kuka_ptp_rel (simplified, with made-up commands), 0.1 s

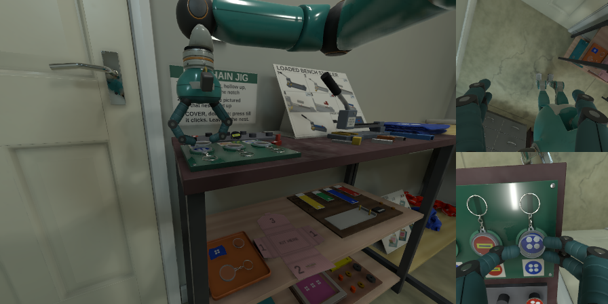R joints 96 86 -63 120 98 -89 -8, 439 -269 27, 1 0 -100, 40 91 0, 31, tips 0 -26 130, 12 23 131, -12 22 131. L joints 159 86 -94 111 -49 105 -29, 373 231 272, 0 0 -100, 0 -100 0, 126, tips 0 75 145, 12 -74 147, -12 -74 147. Torso joints 398. Base. Head -46 15. Camera 163 -67 96, 67 -69 -25, -72 -70 0

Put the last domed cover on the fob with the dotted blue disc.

R: GRIP(16.5)
